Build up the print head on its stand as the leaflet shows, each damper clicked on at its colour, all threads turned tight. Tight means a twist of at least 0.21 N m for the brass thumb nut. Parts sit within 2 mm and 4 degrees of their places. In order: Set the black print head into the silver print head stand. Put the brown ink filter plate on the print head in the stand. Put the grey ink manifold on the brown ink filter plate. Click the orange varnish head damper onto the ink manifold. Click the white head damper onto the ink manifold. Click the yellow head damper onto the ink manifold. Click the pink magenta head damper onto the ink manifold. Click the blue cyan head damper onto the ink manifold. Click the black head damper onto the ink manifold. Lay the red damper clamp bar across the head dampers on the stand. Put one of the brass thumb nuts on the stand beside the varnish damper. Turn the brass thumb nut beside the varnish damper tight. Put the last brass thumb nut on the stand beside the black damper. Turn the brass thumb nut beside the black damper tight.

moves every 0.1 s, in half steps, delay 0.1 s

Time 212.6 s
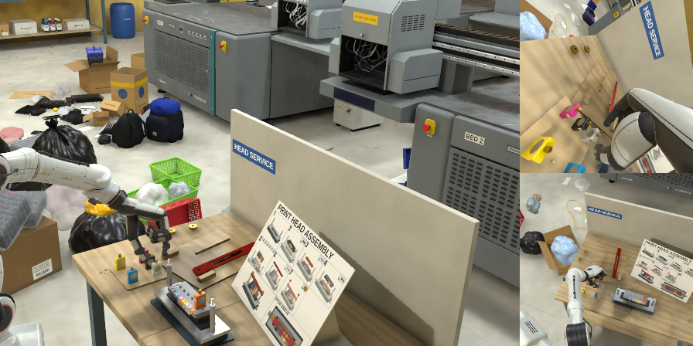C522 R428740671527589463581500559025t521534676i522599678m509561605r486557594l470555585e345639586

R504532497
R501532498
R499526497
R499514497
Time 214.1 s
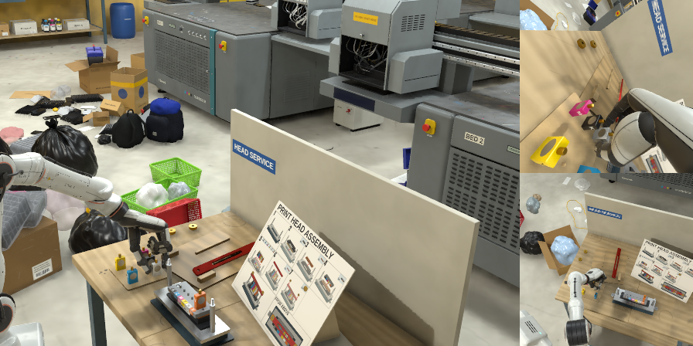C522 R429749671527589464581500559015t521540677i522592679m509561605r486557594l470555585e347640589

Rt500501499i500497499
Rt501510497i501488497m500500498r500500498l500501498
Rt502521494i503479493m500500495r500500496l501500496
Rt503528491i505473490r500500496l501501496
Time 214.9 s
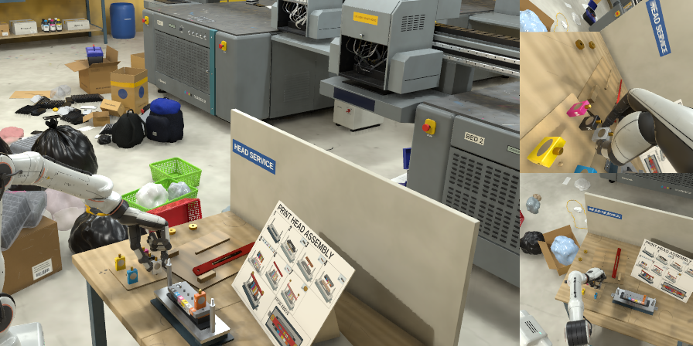C522 R429746671527589464581500559010t521543676i523588678m509562598r486557587l470557578e347640589

R509434482t503528491m500500496r499501496l500501497
R521422466m500500496r499501496l500501497
R529420450m500500496r499501496l500501497
R534422441m500501496
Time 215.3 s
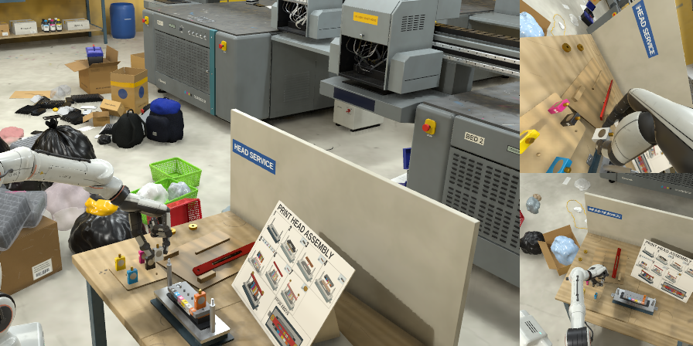C522 R432732665527589464581499559011t521543676i522588678m509562593r486558583l470558575e343639581

R537430434r500502498l500501498
R540438429
R545442424498502499500m500501499r500502499
R546446422
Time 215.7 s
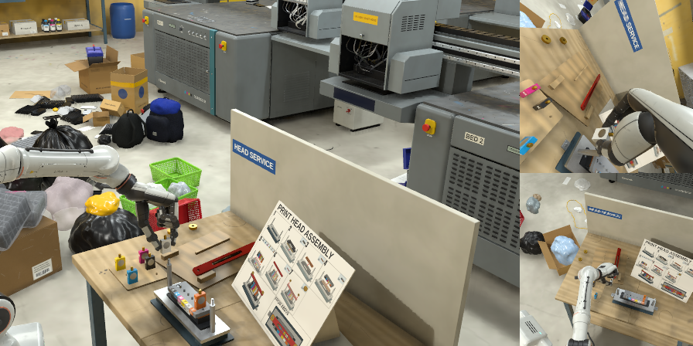C522 R441717650527589464581500559011t521543676i522588678m509563590r486559580l469559572e337638571

R547452421
R546458418
R548468414
R551476412
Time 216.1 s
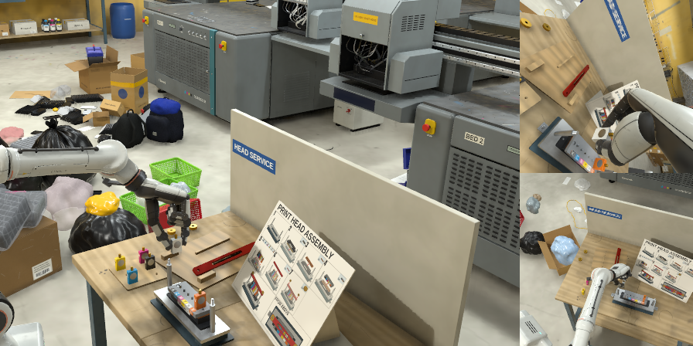C522 R451707633526589464581500559011t521543676i522588678m509564589r486560580l469559572e332639567

R550490414
R550510415498502499500
R542538425
R531566446
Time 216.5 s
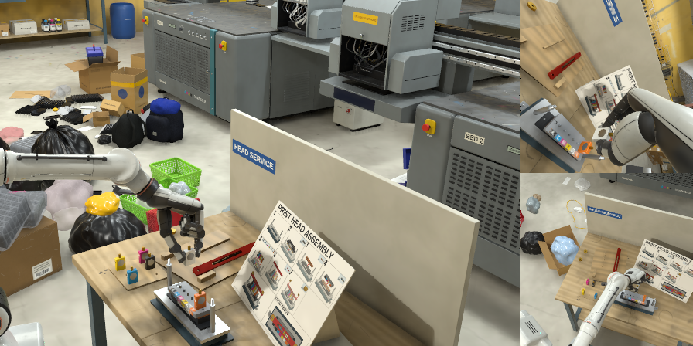C522 R462707614526589463581500558011t521543676i522588678m509564589r486560580l469559572e329639568

R516576470
R504572488
R499562497
R497548501
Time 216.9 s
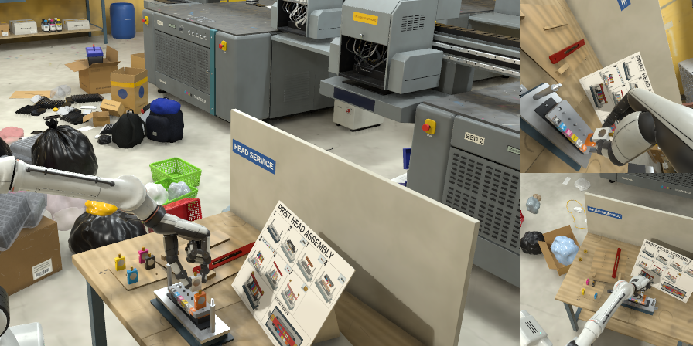C522 R465723608526589463581501558011t521543676i522588678m509564589r486560580l469559572e332638570

R497530501
R497512501
hold
hold
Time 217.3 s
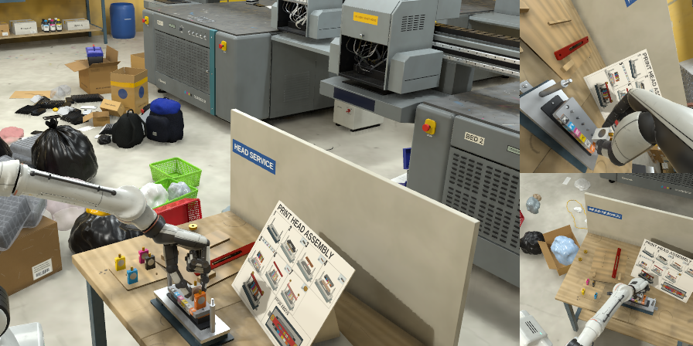C522 R465728608526589463581500558011t521543676i522588678m509564589r486560580l469559572e333638571

hold
hold
R501504498501506498500
R503510499501512498500
R503512499
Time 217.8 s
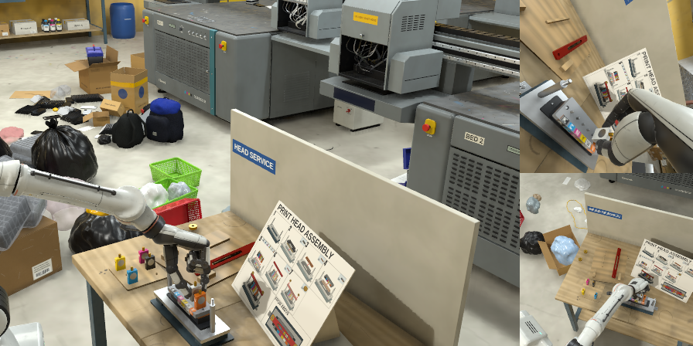C522 R465729608526589462583499555011t521543676i522588678m509564589r486560580l469559572e333638571

R500510500500504500500
R498512499
R498516499
R499518497
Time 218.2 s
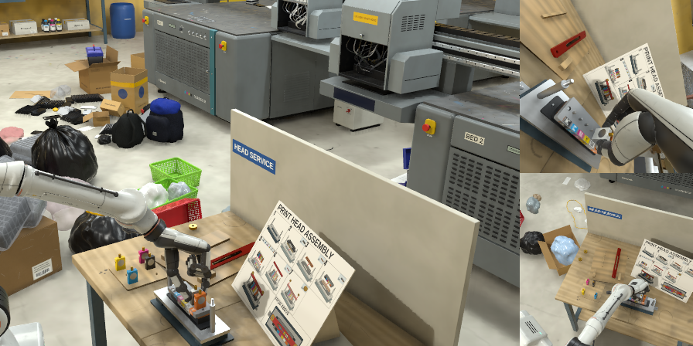C522 R466732608525589462585499553011t520543676i522588678m509564589r486560580l469559572e335638572

R498522499t505527491r499501499
R499526497
R499530497
hold
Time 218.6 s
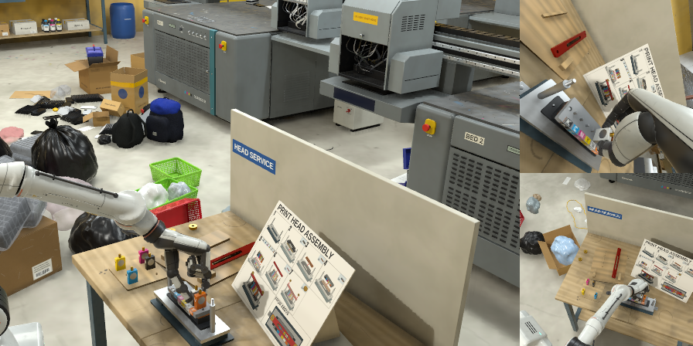C522 R466732609526589462585498553012t518542676i522587678m509564589r485561579l469559572e336638572

R498526495500498504500
R498514495500492504500
R497502494501490503500
R497496496501492503500
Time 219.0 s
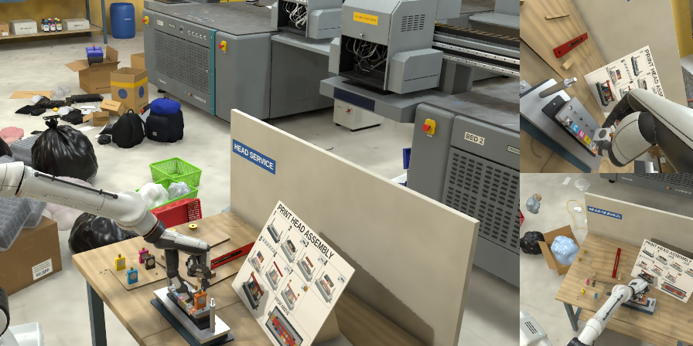C522 R466732609527589463583499556012t519542676i522587678m509564589r485561579l469559572e335638572

R498492499t504528491
hold
R498494499
hold
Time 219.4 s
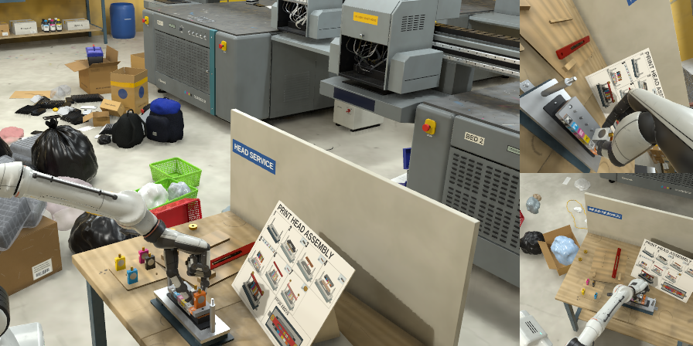C522 R466731609526589463581500558012t520542676i522587678m509564589r485561579l469559572e334638571

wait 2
Rt501514496i502486496
Rt499500500i500499500
Rt500499500i500501500
R501498498t500499500i500501500
R501486498t500499500i500502500
R498472499t500498500i500502500
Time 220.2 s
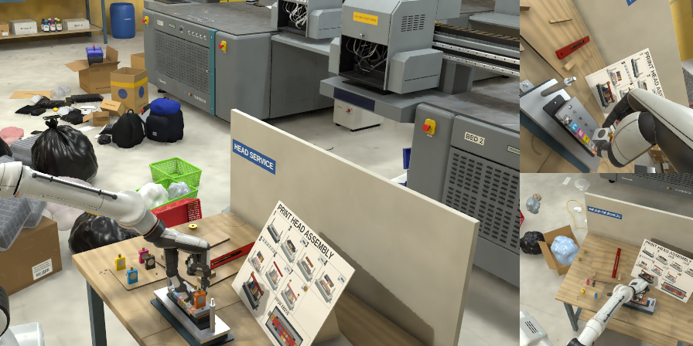C522 R466731608526589463581500558016t520540677i522589678m509564589r485561579l469559572e334638571

R494456503t501493500i500509500m500498504r500500504l501498504
R487446511m500497506r500498505l500498505
R467448532t501497500m500498511r500497510l501497509
R446456555m500499510
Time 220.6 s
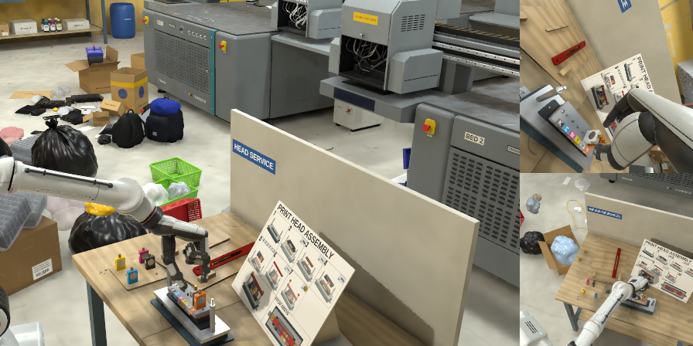C522 R464721610527589464581499558025t521534677i522598678m509561594r486559584l469557576e331638570

R432472568m500500504r500500505l501500504
R428486572m500500503r500500503l501500502
R428498571499500502500m500500503r500500503l501500503
R429504573
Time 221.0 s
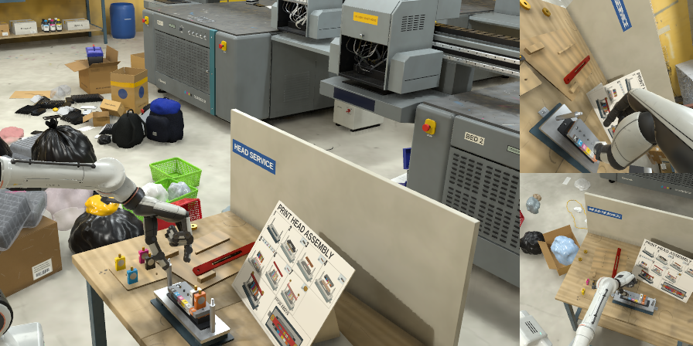C522 R449715626528589463581499558024t521534677i522599678m509561602r486558591l470556582e326639564

R429510573m499501503r500499502
R427514574
R428516572
R430520572
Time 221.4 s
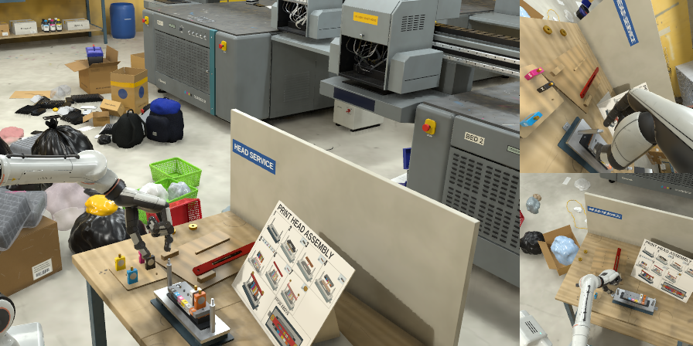C522 R433717642528589463581499558024t521534677i522599678m509561605r486557593l470556584e329639561

R429524573
R430526572499498502500
R431526570
R431530570
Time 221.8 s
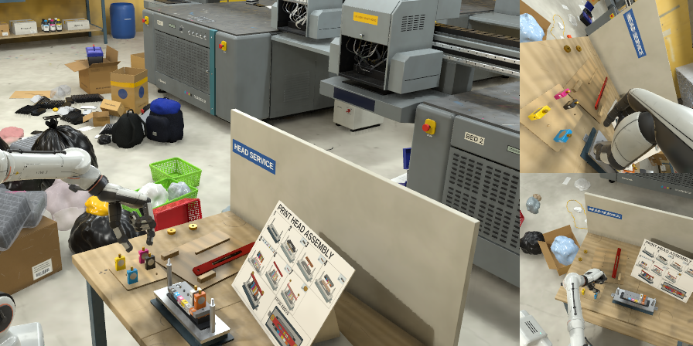C522 R418722658528588463581499559025t521534677i522599678m508561605r486557594l470556584e335639565

R432536568
R437540564
R447546553
R461546538
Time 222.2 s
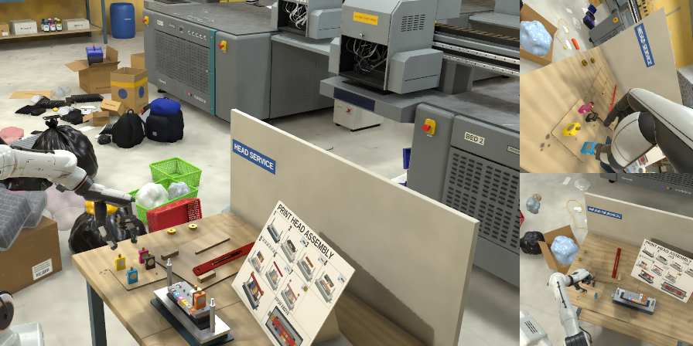C522 R403730673528588463581499559025t521534677i522599678m508561605r486557594l470556584e339638576

R479544518501500503500
R494536503
R501522498
hold
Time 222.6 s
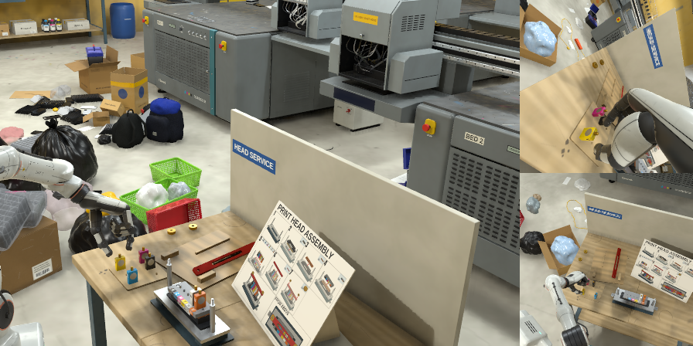C522 R399739677527589463581500559025t521534677i522599678m508561605r486557594l470556584e341639584

hold
hold
hold
R500518500
R499536502
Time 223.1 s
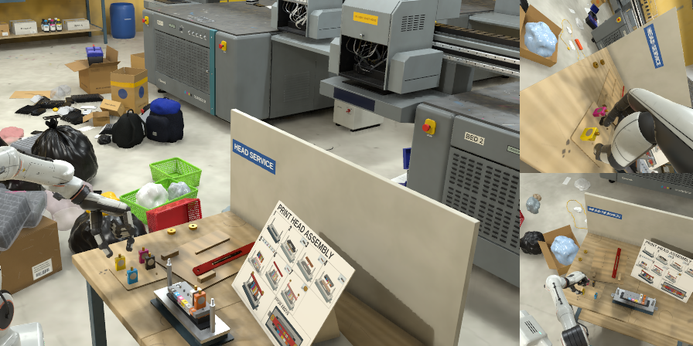C522 R399739677527589463581500559025t521534677i522599678m508561605r486557594l470556584e341639584

R499544502501500503500
R498540499
R499524497
hold
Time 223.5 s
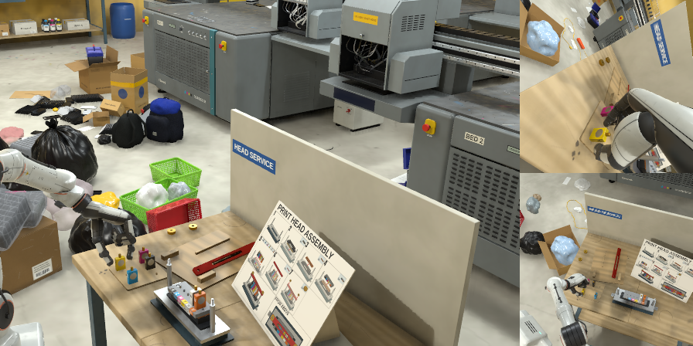C522 R399748678526589463581501559025t521534677i522599678m508561605r486557594l470556584e342639588

hold
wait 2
Rt500505500i499494500
hold
Ri499494500
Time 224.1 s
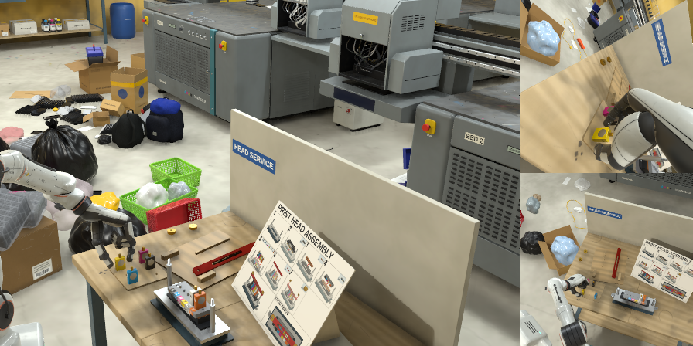C522 R399749678526589463581500559023t521535677i522598678m508561605r486557594l470556584e342639589

Rt500504500i500493500
Rt500504500i500493500
Rt500504500i501493499
Rt500500499i500497499
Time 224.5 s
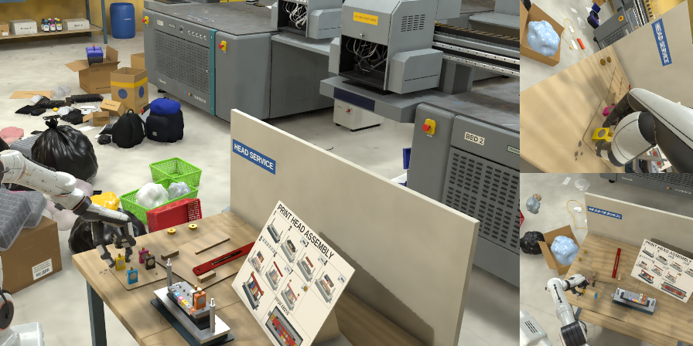C522 R399749678526589463581500559014t521541677i522590679m509561605r486557594l470556584e342639588

Rt501509497i502488496m500500498r500500498l500500499
Rt502520494i503479493m500500495r500500496l500500496
Rt502528491i504473490r500500496l501500496
R499494497t502527492m500500495r500500496l501501496
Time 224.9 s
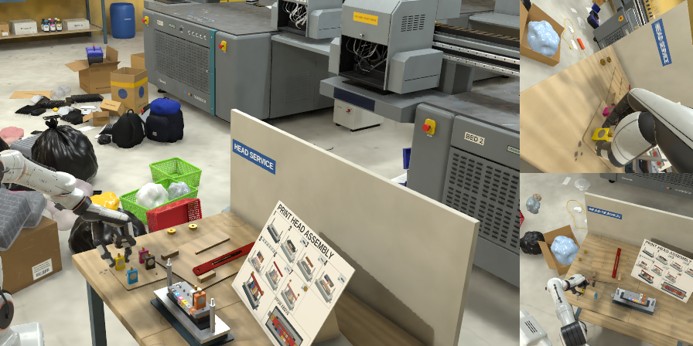C522 R399749678526589463581500559012t522542676i522588678m509562603r486557592l470556583e342640588

R499482497m500500496r500500496l501501496
R502464496m500500496r500501496
R505450496m500500496r500501496l500501497
R516440483m500500496r500501496l500501497
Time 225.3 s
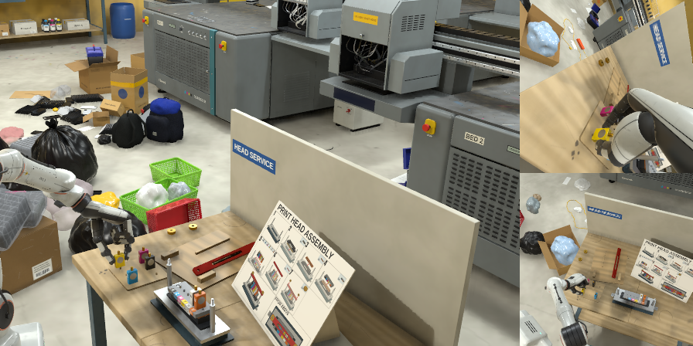C522 R399745677526589464581500559011t521543676i522587678m509562598r486557586l470557578e341639586

R532430465m500500496r500501496l500501497
R547430450m500500496r500501496l500501497
R555434443t503526492m500500496r500501497l500501497
R560444439
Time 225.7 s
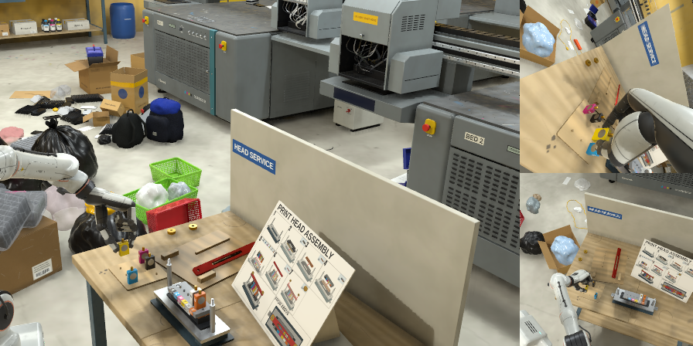C522 R406731671526590464581500559011t521543676i522588678m509562593r486558582l469558574e339638576

R562452434499500497500m500501497r499502499l500501499
R563458432
R566460431
R566464431
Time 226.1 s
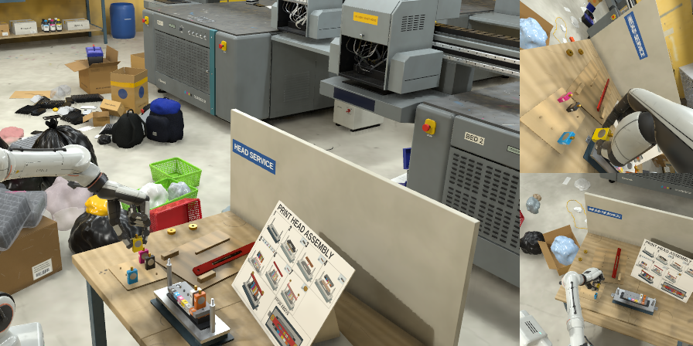C522 R419720657526590464581500559011t521543676i522588678m509563589r486560580l469560572e335639565

R567468429
R568472427
R570476428
R570480428
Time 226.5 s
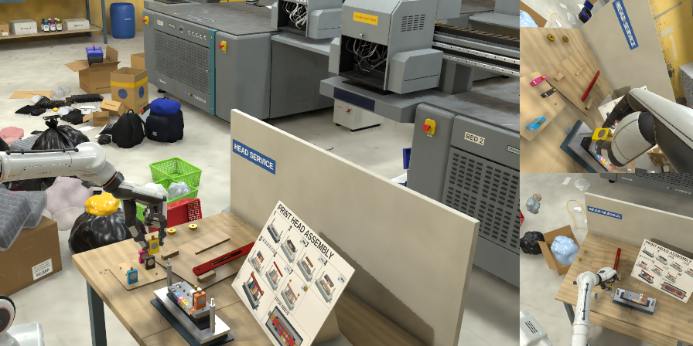C522 R434713641526590464581500559011t521543676i522588678m509563589r485560580l469560572e329639561

R571484427
R572492425
R571502427
R565518433
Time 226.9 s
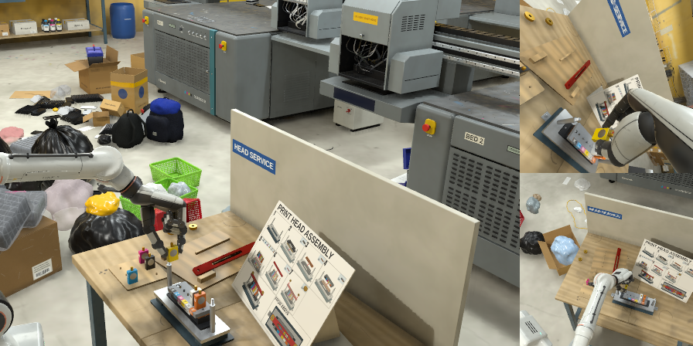C522 R450710625526589464581501559011t521543676i522588678m509563589r485560580l469560572e327639564

R555538443497500496500
R537554461
R517562482
R503560495
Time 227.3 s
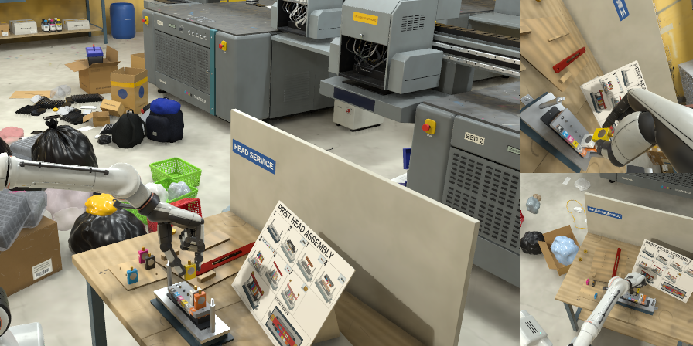C522 R462717613526589463581501559011t521543676i522588678m509563589r485560580l469560572e330639569

R497548501
R496530503
R497512501
hold
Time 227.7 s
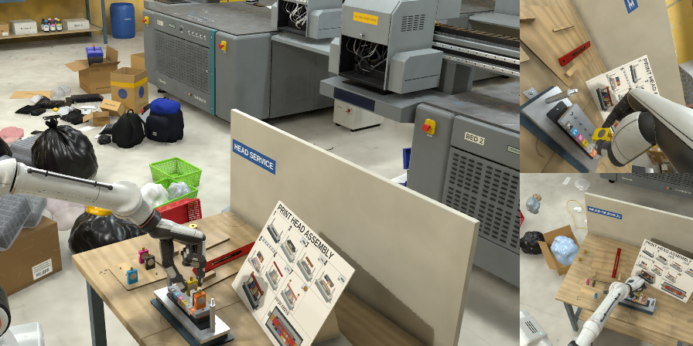C522 R462727613527589462581500559011t521543676i522588678m509563589r485560580l469560572e332638570

hold
hold
hold
R502506501502510501500
R504510502502518501500
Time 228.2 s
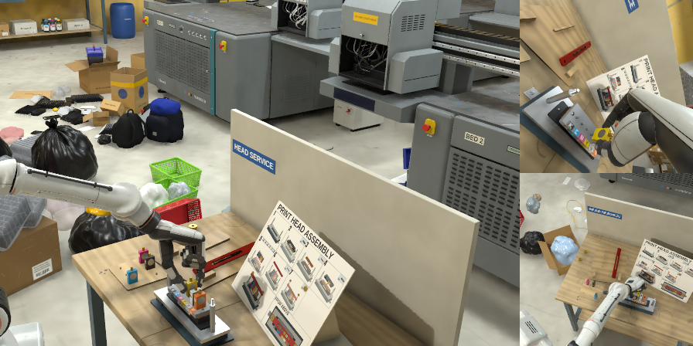C522 R462728613527589463581500559011t521543676i522588678m509563589r485560580l469560572e332638570

R502512501
R500514500500504500500
R498516499
R498516499
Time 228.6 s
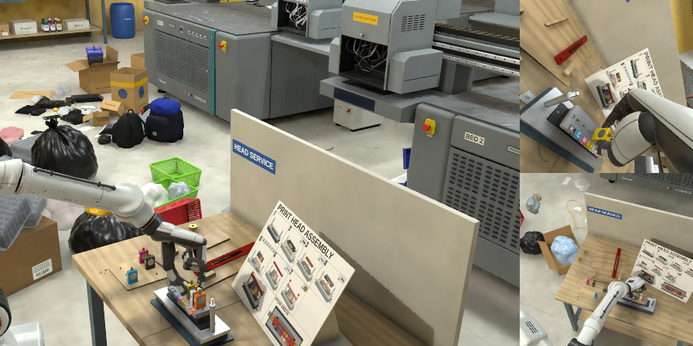C522 R463730613523589461586500552011t521543676i522588678m509563589r485560580l469560572e335638571

R498518499
R498524499
R499526497
R498530495
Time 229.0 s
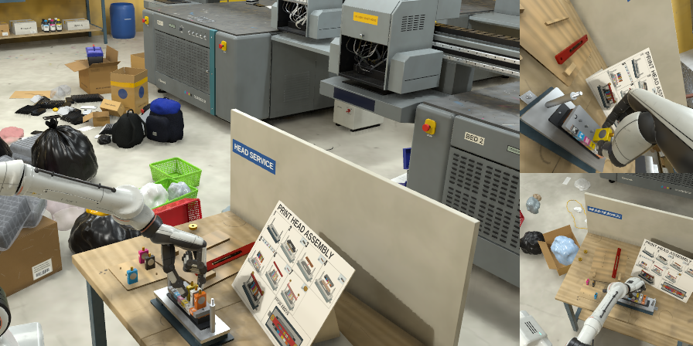C522 R463732614524589461586499552011t518543676i522587678m509563589r485560580l469560572e335638571

hold
R500526496500498504500
R498516495500490504500
R497504494499484502500
